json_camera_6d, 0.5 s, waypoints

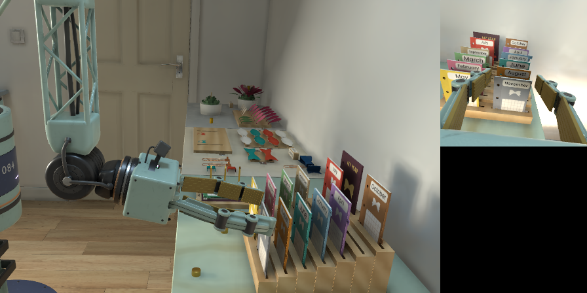R 71 120 719, 96 23 14, 7 30 -95, 107. Base. Camera 466, 6 -95 -30
{"arm": {"position": [0.071, 0.120, 0.719], "rotation": [0.261, -0.924, -0.278, 0.066, 0.305, -0.950], "gripper": 0.107}, "base": [0.000, 0.000, 0.000]}

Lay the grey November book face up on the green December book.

{"arm": {"position": [0.071, 0.120, 0.720], "rotation": [0.264, -0.924, -0.277, 0.064, 0.303, -0.951], "gripper": 0.080}, "base": [0.000, 0.000, 0.000]}
